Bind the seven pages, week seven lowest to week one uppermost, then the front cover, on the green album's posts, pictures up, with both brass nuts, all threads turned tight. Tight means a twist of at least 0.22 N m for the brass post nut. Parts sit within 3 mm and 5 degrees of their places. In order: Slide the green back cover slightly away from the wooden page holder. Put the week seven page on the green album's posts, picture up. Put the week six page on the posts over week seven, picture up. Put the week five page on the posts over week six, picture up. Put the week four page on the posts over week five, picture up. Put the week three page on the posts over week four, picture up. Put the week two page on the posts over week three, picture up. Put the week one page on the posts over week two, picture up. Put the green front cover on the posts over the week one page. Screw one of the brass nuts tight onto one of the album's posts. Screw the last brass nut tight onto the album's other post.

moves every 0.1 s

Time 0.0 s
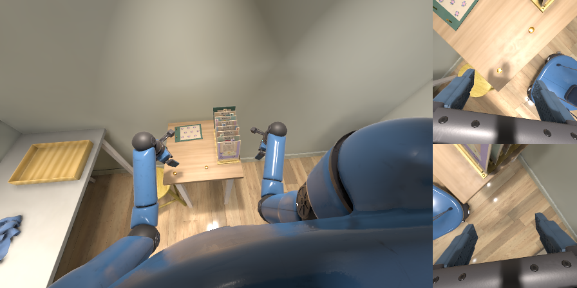C556 R565693368493598517541487590094e553651281 L447673346514595527564512424094e446647256

R500500500500500500460 L500500500500500500460
R498499500501498500460 L497501500501498500460
R496497500502494501460 L492502500502496499460
R491495500504487502500 L482504499504491498500
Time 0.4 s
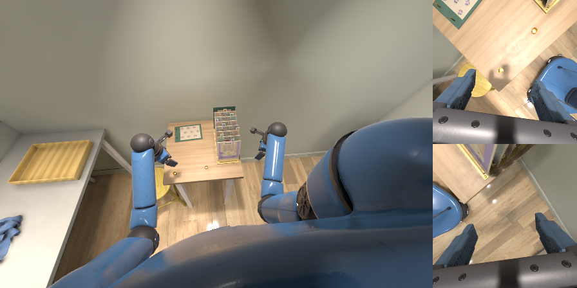C556 R564692368492598518537486592094e553651280 L446674346514595529566513426090e445647255

R485492501506480502500 L471508499506485497460
R478488501509472502460 L459510497508478496466
R473484500513465503460 L448511493511473494500
R470481499515461503467 L442510488513470494500
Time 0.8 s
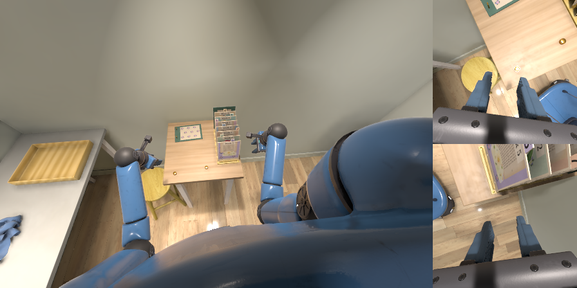C556 R555687368480594526498473596038e552651277 L428678345509589544587515452041e443650246

R469480499516460502500 L441508484514468494500
R468480499518459502500 L441505479515468494500
R468481499519459502500 L442503474516468494500
R467482498519460501500 L445500470516469495500
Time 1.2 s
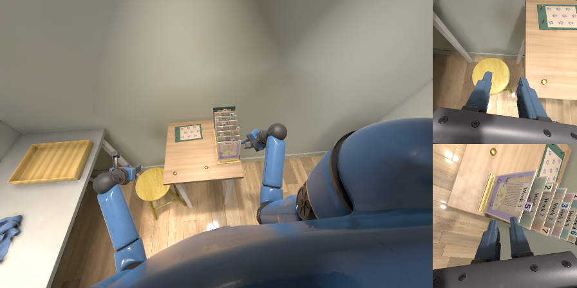C556 R539677368456585531441447561019e552652275 L399681334488575565599509508041e445652231

R467481498520460501500 L448498466516470495500
R468481497521461502500 L455497466514473496500
R469480495523462502500 L465496470512478497500
R469480495524462502500 L476496477509484499500
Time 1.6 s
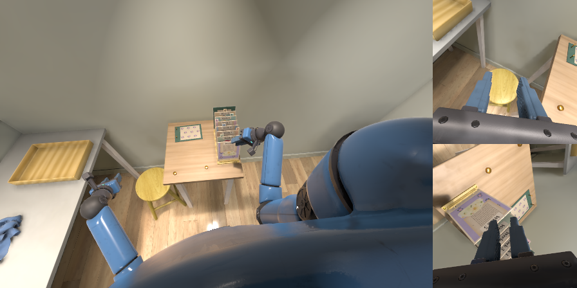C556 R524669366438574526423436498019e551652276 L381679320467563570590497544041e452653220

R469480495524463502500 L485497485506490499500
R469480495525463503500 L492498493503495500500
R468481494525463503500
R469482494525464504500
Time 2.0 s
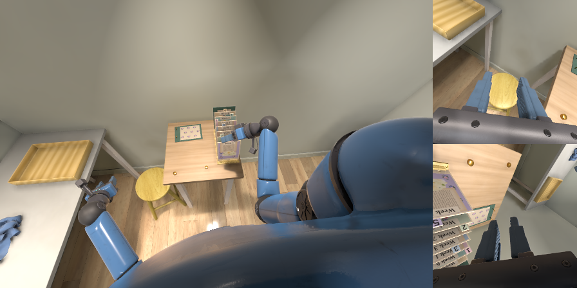C556 R510660363424563512446447435019e551651281 L378679318462560570586495550041e454652218

R470482493526464505500 L500500500
R471481492526465506500
R473481491526466507500
R477482491523470507500
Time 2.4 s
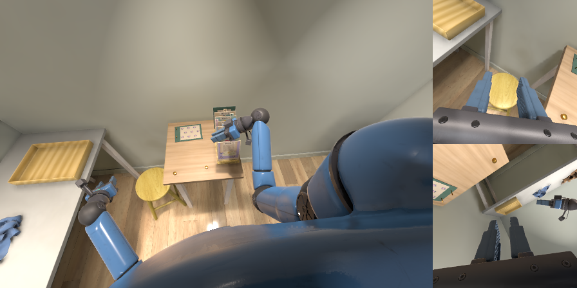C556 R498652360417555492494477403019e549649289 L378679317462560570586496550041e454652218

R481485493519476507500
R487489495514483506500
R492493496509490504500
R497496498505495502500
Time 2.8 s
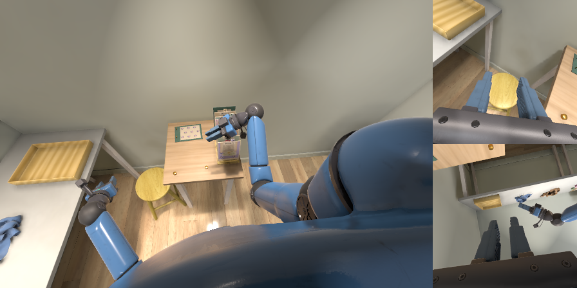C556 R492648358416551483518496402019e547647293 L378679317462560570586496550041e455652218

hold
R500500499
hold
hold
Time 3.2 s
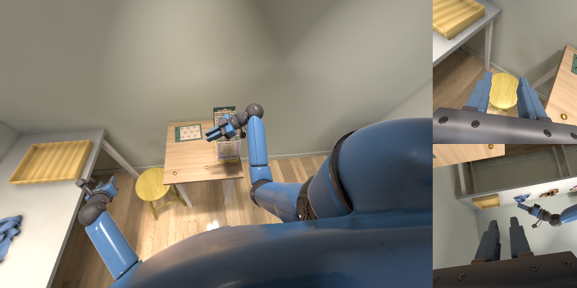C556 R492648357416551483518497402019e547647293 L378679317462560570586496550041e454652218

B502499498
B506497494
B512494488
B518491482
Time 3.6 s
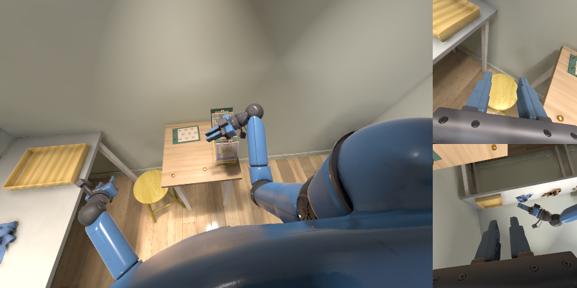C556 R492647358416551483518497402019e548647295 L378679318463560571586495550041e455652219

B523489477
B527486472
B531484469
B533483466
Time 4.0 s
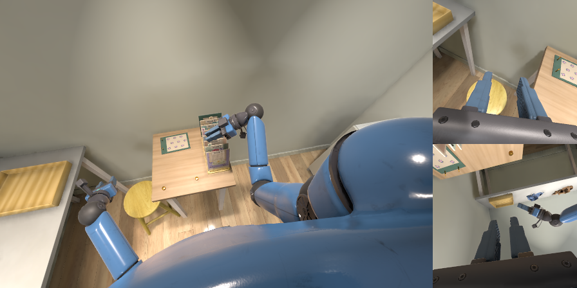C557 R492648359416551483518497402019e546648293 L377679319463560571587496550041e453653216

B534483465
B534483465
B533483466
B531483467
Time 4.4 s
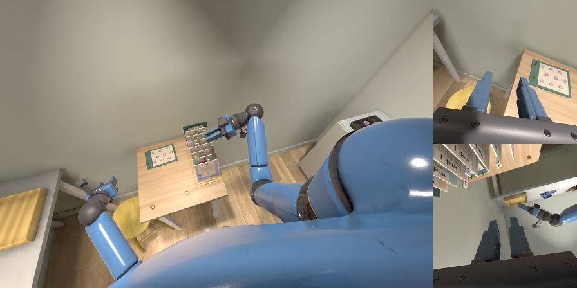C557 R490651359415551484517497402019e543650292 L375682320463560571587496549041e450655217

B529485469
B526487473
B521489478
B516492484
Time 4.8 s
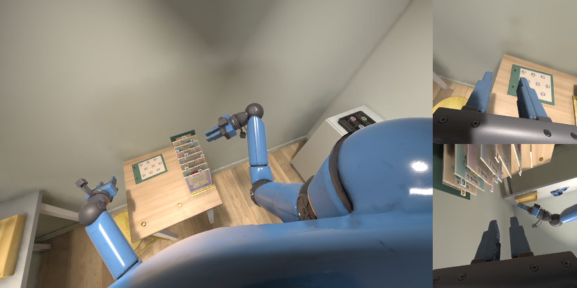C557 R489648356416551482519497402019e544648291 L375679315462561570586496551041e452653215

B510495489
R499498497 B505498495
hold
hold
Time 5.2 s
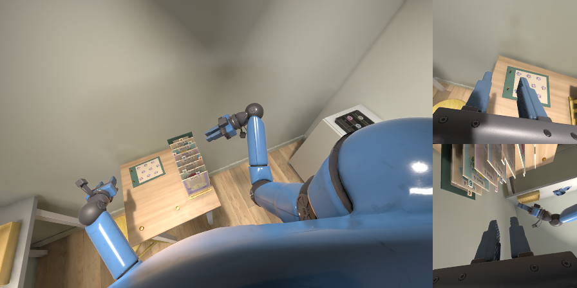C557 R488649360416551482519497402019e543649296 L374680319462560570586496550041e450654220

hold
hold
hold
hold
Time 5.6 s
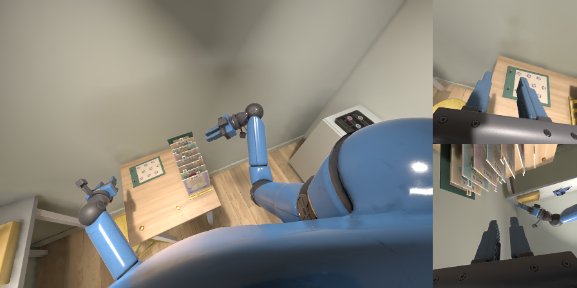C557 R488649360416551482519497402019e543649296 L374680320462560570586496550041e451654220

R500503500 L500503500
R500508499e500509500 L500508499e500509500
R500515499e500518501 L500515499e500518500
R500521500e500522500 L500521500e500522500
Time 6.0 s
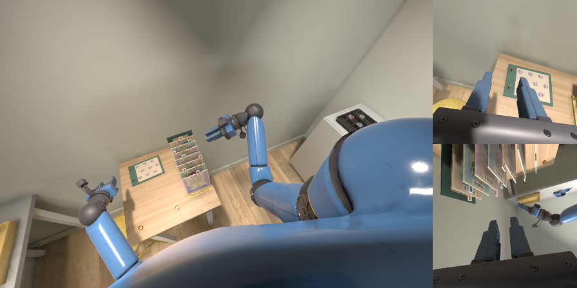C556 R489649358416551483518497402019e544647294 L375680318463560570587496550041e451652218

R500525501e500521498 L500526501e500521500
R500525500e500521498 L500525501e500520500
R500521500e500520499 L500521500e500520500
R500519499e500520500 L500519499e500520500
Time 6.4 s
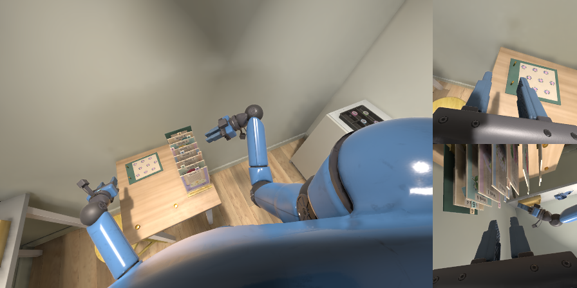C556 R491652356416551483518497402019e546649291 L377683316463560570587496550041e453653216

R500518499e500520500 L500518499e500520500
R500519500e500520500 L500520499e500520500
R500520500e500520500 L500520500e500520500
R500520500e500520500 L500520500e500520500
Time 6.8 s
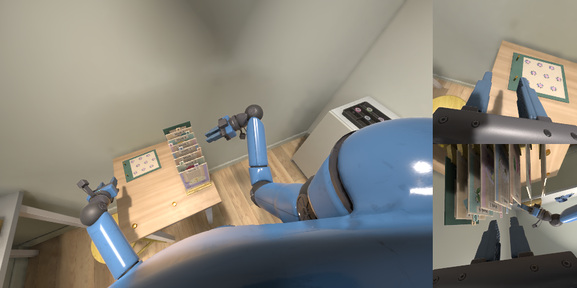C556 R487648354416551483518497402019e542645290 L372679314462560570586496550041e449650215

R500518500e500520500 L500518500e500520500
R500515500e500519502 L500516500e500520500
R500511500e500517502 L500511500e499518501
hold
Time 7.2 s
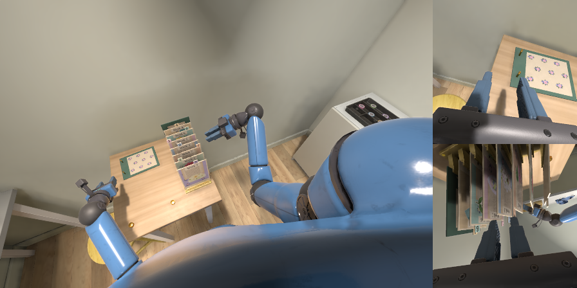C557 R493651353415551485516497401019e547651288 L378683316464560571588496548041e452656215

hold
hold
hold
hold
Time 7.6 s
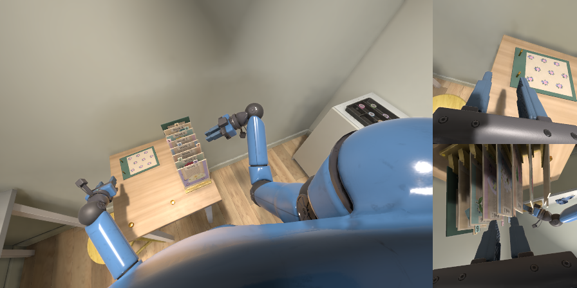C557 R493651353415551485516497401019e547651288 L378682316464560571588496548041e452656215

R497501498500499499500 L500503505499502500488
R493502496499498498500 L501506512498504501500
R487504494498496497500 L501512523496508501500
R484507491497494496500 L501518532493511500500
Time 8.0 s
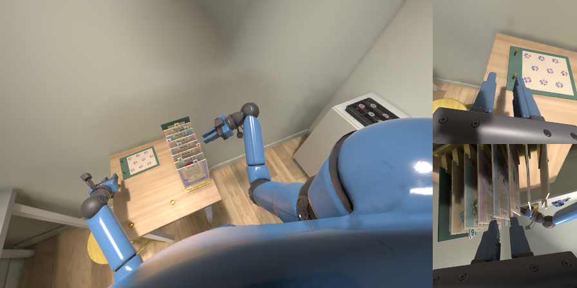C557 R489652351418553480521494402019e545650289 L379686324470563571592499540029e448656219

R483510489497493495500 L501522537493512499500
R484512488497492495500 L502523536494512498500
R487514488497493496500 L502522526495509498500
R492514490498494496500 L502520515497505499500
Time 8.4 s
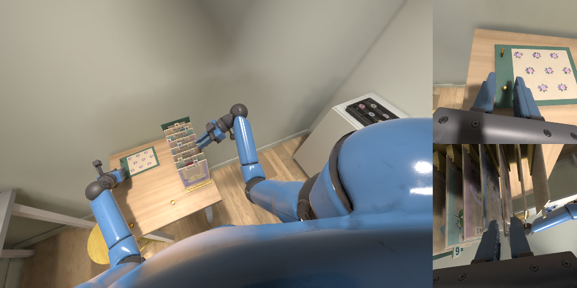C557 R483658346425558468530488406019e542650290 L380696337482570569597500526029e439655231

R497513492499496497500 L502517506499502500500
R500511495499498498500 L501514501
R501508497 L500510499
R500504499500499500500 L500506499
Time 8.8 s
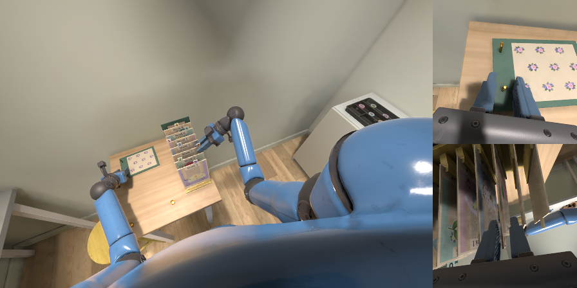C557 R482662344427559465533486407019e541650290 L380702338482570569597500525029e438655233

R500502500
hold
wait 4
L500500499
R500499499
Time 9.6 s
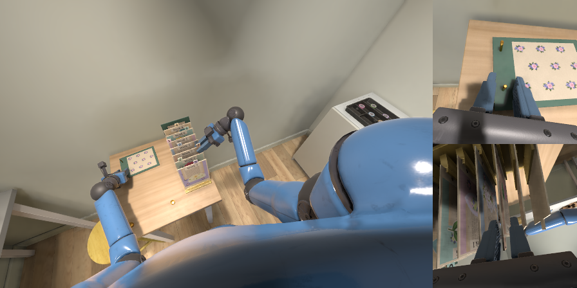C557 R482663344427559465534486407019e541650290 L380702338482570569597500525029e438655233

hold
hold
R500500500
L500499500500500500470
hold
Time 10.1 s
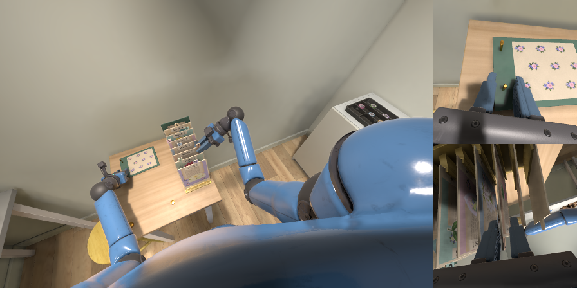C557 R482663344427559465534486407019e541650290 L380702338482570569597500525027e438655233

hold
L500500500
hold
hold
L499500499500501500500
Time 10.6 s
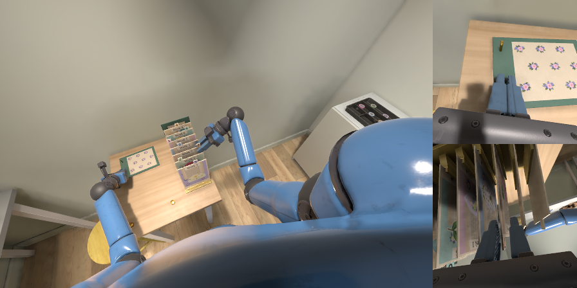C557 R482663344427559465534486407019e541650290 L380702338483570569597500525004e438655233

L498500498500503500500
L495499495500506500500
L492499492500509500500
L490499491500511500500
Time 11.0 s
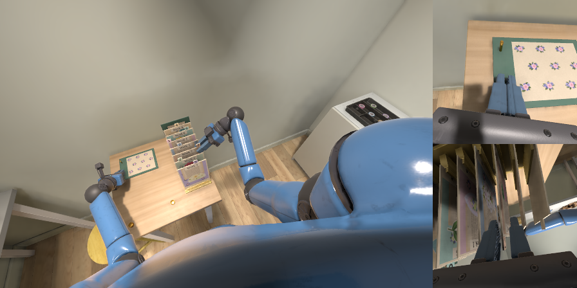C557 R482663344427559465534486407019e541650290 L378702335489570570599500516004e436655233

L490499491500511500500
L492500492500509500500
L494500494500507500500
L496500496500504500500
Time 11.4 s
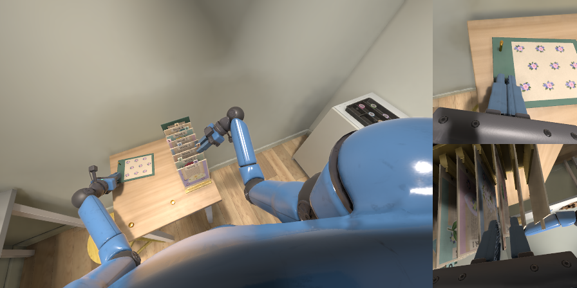C557 R482663344427559465534486407019e541650290 L374702332499570571600500501004e432654235

hold
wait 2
R500500500500500500480 L500500500500500500537
hold
hold
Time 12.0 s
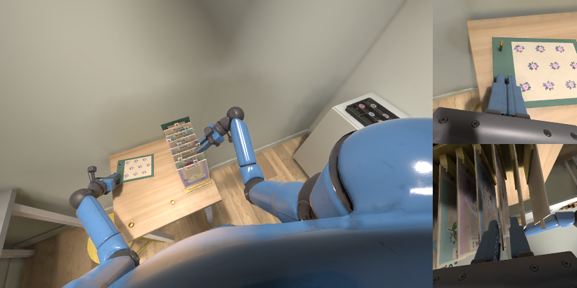C557 R482663344427559465534486407019e541650290 L374702332500570571600500500007e432654235

hold
hold
hold
hold
hold
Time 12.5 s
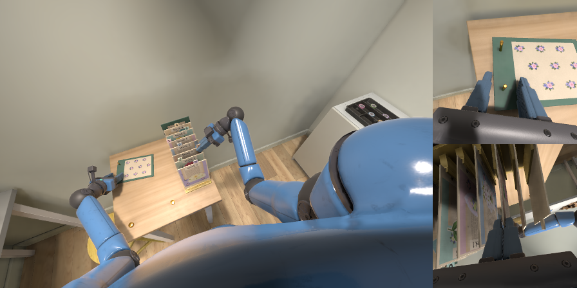C557 R482663344427559465534486407006e541650290 L374702332500570571600500500041e432654235

R500498500 L500498500
R499496500 L500495500500499499500
R497493500500501501500 L500490498500498499500
R494488499500502502500 L498483496500496499500
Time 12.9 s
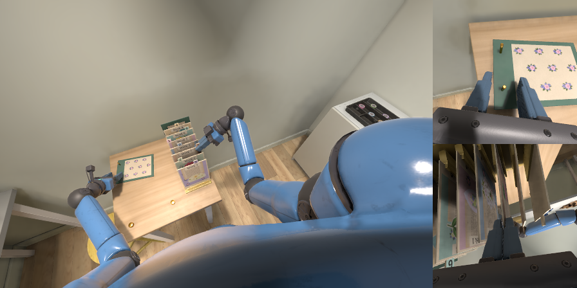C557 R482661344427559465533486407006e541650290 L374700332499570571600499502041e432654235

R487482496499502505500 L493477489501490500500
R479476494497502508500 L487474479502484502500
R471470490495502512500 L482471467503478504500
R463464485492501515500 L477468458505472506500
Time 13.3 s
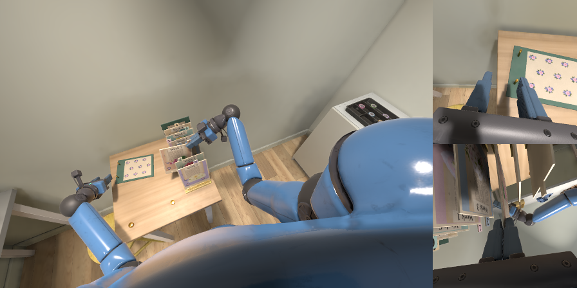C557 R470649341418545465532486406006e540650289 L367687320476567570595502530041e439655228

R460461481488501517500 L475469455507471507500
R459457479485500519500 L477472458507474507500
R462456478482499519500 L482477467506480505500
R466456479480499517500 L488485479504487503500
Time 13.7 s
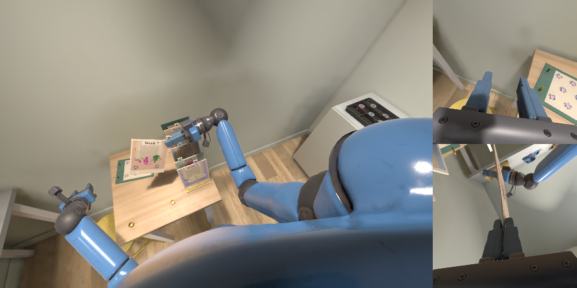C557 R452630332410512458538474411006e536650288 L358676304448558563579505561041e450656219

R468461483479501515500 L493492489502493502500
R468468487479503511500
R465480491480506506500
R461493495482510502500
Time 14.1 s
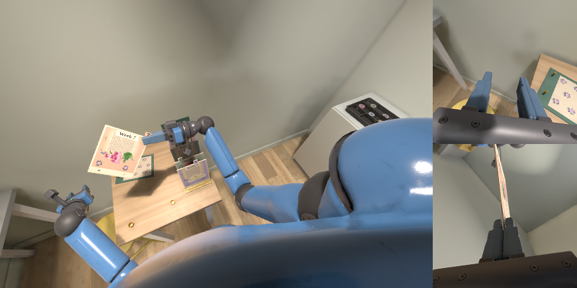C557 R439618327408488462539456419006e532650284 L357674302445556561576505564041e451656218

R457507499485514498500
R455519503488519494500
R456526504490523493500
R462528502493525494500
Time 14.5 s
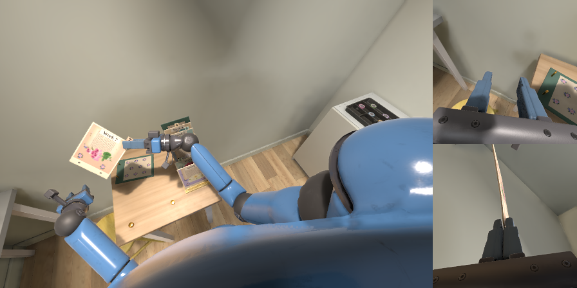C557 R420625328401488490515438423006e530652277 L357675302445556561576505564041e451656218

R470525500495525496500
R479521498496524500500
R487520498495521503500
R492523498492518505500
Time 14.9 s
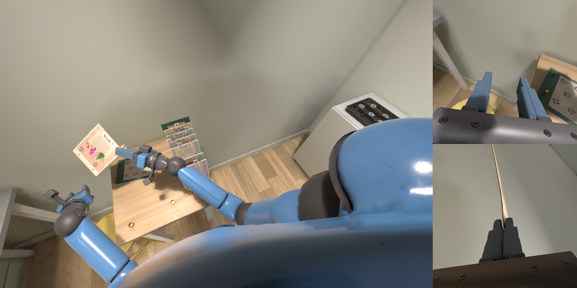C557 R409635328405488529487430430006e531654269 L357675302445556561576505564041e451656218

R495529501488514505500
R498538505483511505500
R500547509479511505500
R503555512477511504500
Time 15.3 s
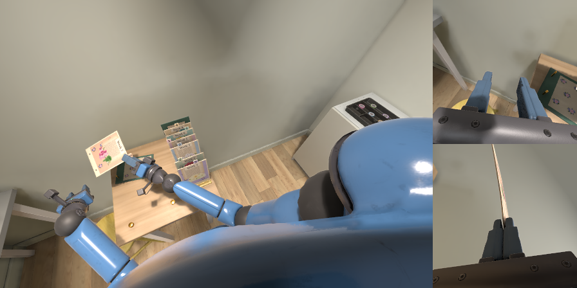C557 R408653330413491549483412455006e531654266 L357675302445556561576505564041e451656218

R507559512477511503500
R510558510479511502500
R511553508482510501500
R511545506486509500500
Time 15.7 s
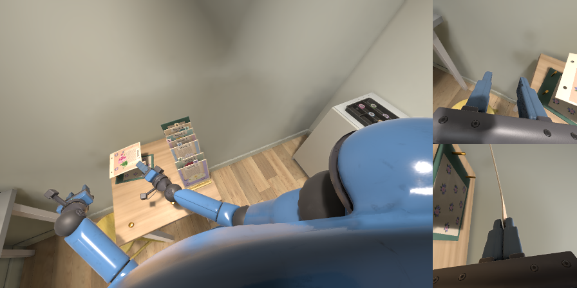C557 R412678334423505563482403486006e529653266 L357675302445556561576505564041e451656218

R510534504490507500500
R507523502494505500500
R503514501497502500500
R501507500
